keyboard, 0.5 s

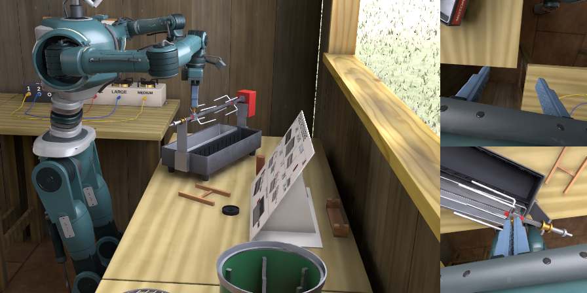R -76 456 1861, -2 100 -4, 4 -4 -100, 4. L -167 441 2248, 0 100 0, -98 0 22, 76. Base. Camera 705, 1 31 95, 100 -2 0

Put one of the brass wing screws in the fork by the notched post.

R> r1 k1 e59 l2 x4
